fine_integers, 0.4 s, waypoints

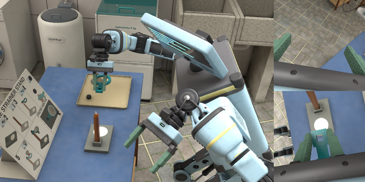R 538 -43 236, 1 50 -87, 100 -3 -1, 31. L 337 487 391, 62 55 -56, 66 -76 -1, 110. Base. Camera 340 1121 1091, 2 -80 -59, -100 -5 3
53784,-4303,23583,-19569,-18953,-5133,3070,33748,48661,39074,-23581,-8746,-12440,11000,0,0,0

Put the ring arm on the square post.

53246,5862,24531,-19480,-18958,-5104,0,33760,48652,39076,-23588,-8737,-12459,11000,0,-16,0
